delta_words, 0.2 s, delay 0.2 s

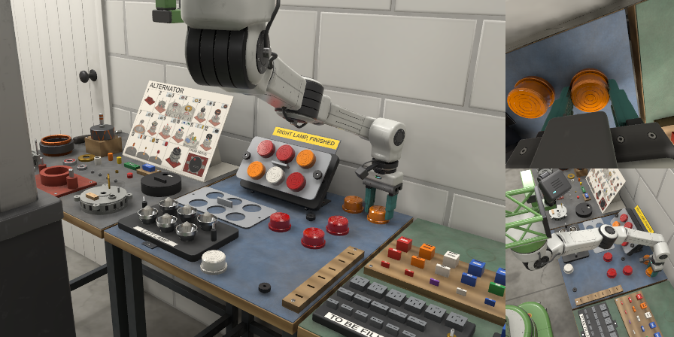R 365 587 1268, 0 100 0, 70 0 -71, 54. Base. Camera 613, 1 35 94, 100 -2 0

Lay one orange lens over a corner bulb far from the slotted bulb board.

R left 1 up 19 tipaway 0 close 4 B500500500
